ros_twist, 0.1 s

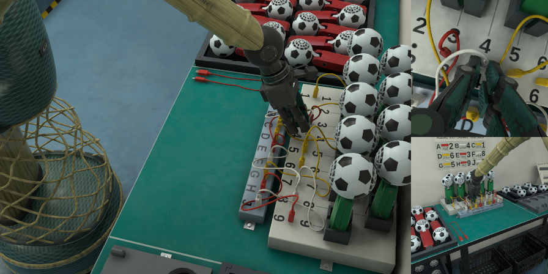R 917 -263 85, 40 -8 -91, -20 -98 0, 11. Camera 799 -1071 889, -9 68 -73, 100 8 -5

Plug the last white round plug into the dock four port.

twist: {linear: {x: 0.001, y: 0.005, z: -0.029}, angular: {x: 0.00, y: 0.00, z: 0.00}}
gripper: {position: 0.000}
